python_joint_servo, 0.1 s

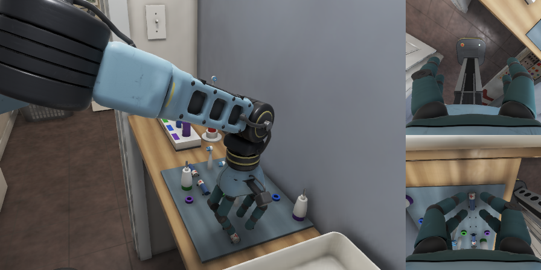R joints 69 118 -97 106 92 -64 -157, 222 -584 68, -3 -1 -100, -82 58 2, 22, tips 19 -19 131, 19 19 131, -19 19 131, -19 -19 131. L joints 101 11 -79 115 -74 97 16, 283 -35 278, 0 0 -100, 0 -100 0, 112, tips 19 66 131, 19 -66 131, -19 -66 131, -19 66 131. Torso joints 766. Base. Camera -175 -763 494, 73 48 -48, 56 -83 2
right.servo_j([1.202, 2.060, -1.695, 1.852, 1.601, -1.122, -2.747])
right.gripper.move(0.022)
right.move_thumb(0.019, -0.019, 0.131)
right.move_index(0.019, 0.019, 0.131)
right.move_middle(-0.019, 0.019, 0.131)
right.move_ring(-0.019, -0.019, 0.131)
left.servo_j([1.762, 0.201, -1.374, 2.013, -1.298, 1.698, 0.278])
left.gripper.move(0.112)
left.move_thumb(0.019, 0.066, 0.131)
left.move_index(0.019, -0.066, 0.131)
left.move_middle(-0.019, -0.066, 0.131)
left.move_ring(-0.019, 0.066, 0.131)
torso.move(0.766)
base.move(0.000, 0.000, 0.000)

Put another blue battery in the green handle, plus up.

right.servo_j([1.199, 2.049, -1.752, 1.813, 1.603, -1.041, -2.799])
left.servo_j([1.762, 0.202, -1.374, 2.014, -1.298, 1.699, 0.277])
